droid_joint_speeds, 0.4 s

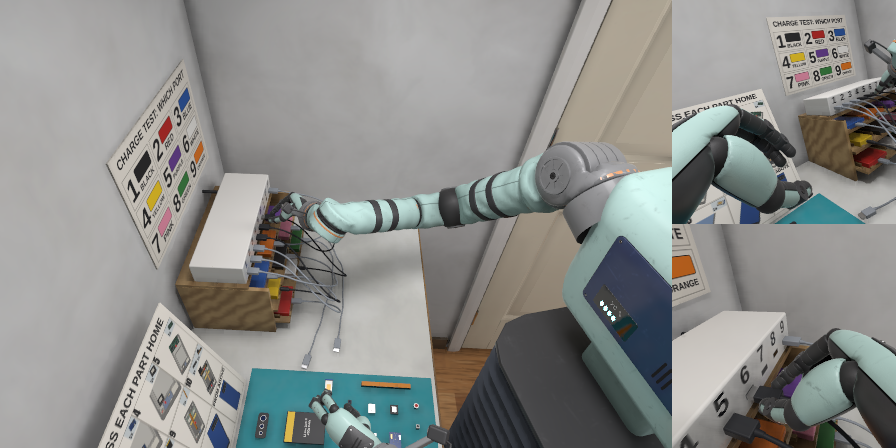R joints 15 39 -3 97 133 98 -78, 513 -525 194, 75 -24 -62, -27 -96 4, 5, tips 13 26 104, 13 50 106, 5 37 57. L joints 50 38 -66 103 21 -19 83, 453 -66 208, 3 -72 -69, -78 42 -47, 26, tips 13 -20 104, 18 -58 105, 4 -58 105. Torso joints 324. Base. Camera 509 192 875, -14 -69 -71, -98 19 0

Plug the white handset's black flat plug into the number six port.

[0.03, -0.01, -0.01, -0.03, -0.02, 0.02, 0.00, 1.00, 0.000, 0.012, -0.003, 0.003, -0.012, -0.003, 0.000, 0.000, -0.003, 0.00, 0.00, 0.00, 0.00, 0.00, 0.00, 0.00, 0.68, 0.000, 0.000, 0.000, 0.000, 0.000, 0.000, 0.000, 0.000, 0.000, 0.000, 0.000, 0.000, 0.000]
